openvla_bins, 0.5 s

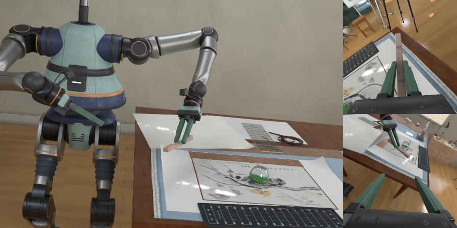R -237 23 1353, 79 52 33, 34 8 -94, 80. L 32 91 1487, -30 80 -52, -90 -5 43, 18. Camera 669, 12 -94 -31

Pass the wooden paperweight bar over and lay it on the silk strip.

128 128 128 128 128 128 254 144 129 147 137 59 114 0
